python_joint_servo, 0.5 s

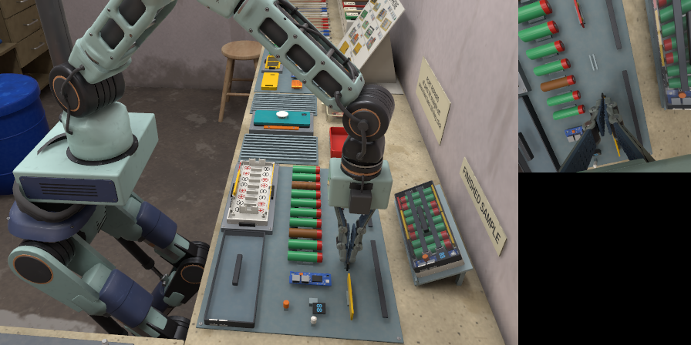R joints 27 41 8 87 -6 52 -107, 548 -203 835, -1 1 -100, 100 -1 -1, 2. Torso joints 282. Camera 439 -811 1421, -7 82 -57, 100 8 -1
arm.servo_j([0.472, 0.722, 0.138, 1.522, -0.105, 0.913, -1.861])
arm.gripper.move(0.002)
torso.move(0.282)

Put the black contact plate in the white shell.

arm.servo_j([0.478, 0.654, 0.147, 1.532, -0.098, 0.971, -1.863])
arm.gripper.move(0.000)
